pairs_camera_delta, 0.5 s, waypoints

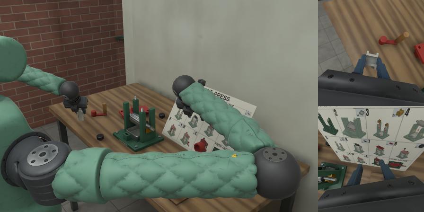R 155 42 1276, 30 53 79, 86 22 -47, 50. L -413 28 1612, 2 48 87, 100 1 -3, 30. Base. Camera 784, 0 -91 -42

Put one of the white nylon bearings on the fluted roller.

R: position x=+1 y=+0 z=+0 rotation rx=+0.0 ry=+0.0 rz=-0.1 | L: position x=+146 y=-72 z=-82 rotation rx=+0.0 ry=+23.7 rz=+11.3 grip=-10 | base forward=+0 left=+0 turn_left=+0.0
